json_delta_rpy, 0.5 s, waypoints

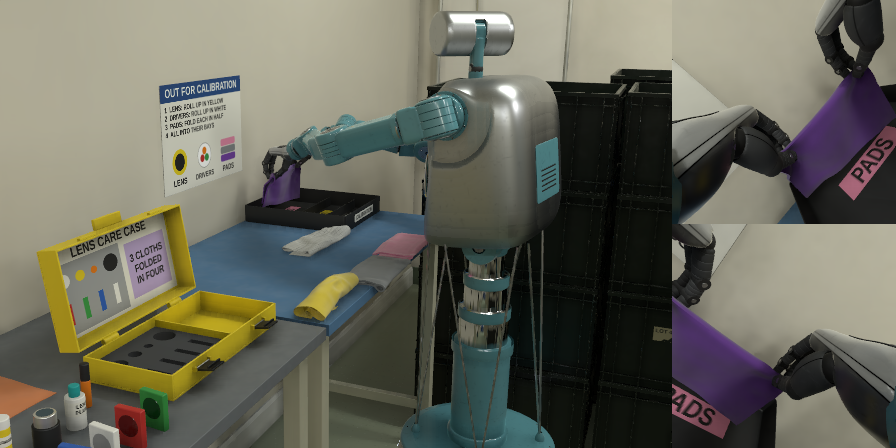R 753 -155 976, 41 3 -91, 91 7 41, 0, tips 16 43 123, 22 57 125, 4 55 124. L 726 12 965, 41 -5 -91, -91 9 -41, 0, tips 19 -43 122, 21 -59 125, 4 -56 124. Base. Camera -749 1958 1462, 52 -81 -26, -84 -54 1

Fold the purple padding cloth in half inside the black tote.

{"right": {"position": {"x": 18.7, "y": 1.6, "z": -31.8}, "rotation": {"roll": 0.1, "pitch": -2.0, "yaw": 0.1}, "thumb": {"thumb_x": 2.2, "thumb_y": 21.1, "thumb_z": -10.3}, "index": {"index_x": -3.0, "index_y": -19.0, "index_z": -8.0}, "middle": {"middle_x": 0.9, "middle_y": -7.3, "middle_z": -3.7}}, "left": {"position": {"x": 19.1, "y": 4.0, "z": -35.3}, "rotation": {"roll": 0.3, "pitch": -2.2, "yaw": 0.1}, "thumb": {"thumb_x": -0.1, "thumb_y": -19.6, "thumb_z": -9.2}, "index": {"index_x": -0.9, "index_y": 16.0, "index_z": -6.6}, "middle": {"middle_x": -0.3, "middle_y": 5.5, "middle_z": -3.2}}, "base": {"forward": 0.0, "left": -0.1, "turn_left": 0.0}}
